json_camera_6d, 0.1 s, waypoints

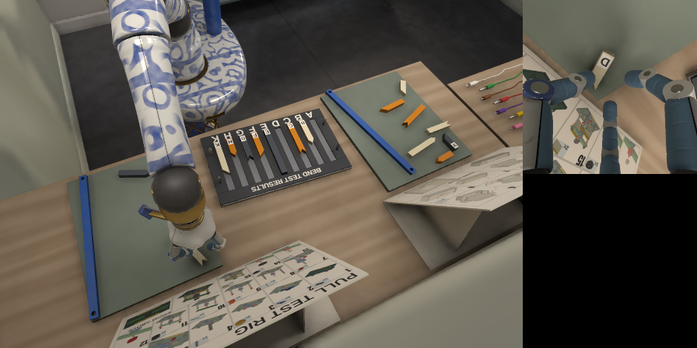R -138 151 702, -4 51 86, 69 -60 39, 38, tips 0 -27 146, 23 14 146, -23 14 146. Base. Camera 751, 3 -50 -87
{"arm": {"position": [-0.138, 0.151, 0.702], "rotation": [-0.720, -0.612, 0.328, 0.693, -0.604, 0.393], "gripper": 0.038, "thumb": [0.000, -0.027, 0.146], "index": [0.023, 0.014, 0.146], "middle": [-0.023, 0.014, 0.146]}, "base": [0.000, 0.000, 0.000]}

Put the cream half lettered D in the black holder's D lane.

{"arm": {"position": [-0.142, 0.157, 0.702], "rotation": [-0.732, -0.598, 0.326, 0.679, -0.611, 0.407], "gripper": 0.039, "thumb": [0.000, -0.028, 0.147], "index": [0.024, 0.014, 0.147], "middle": [-0.023, 0.014, 0.146]}, "base": [0.001, 0.001, 0.000]}
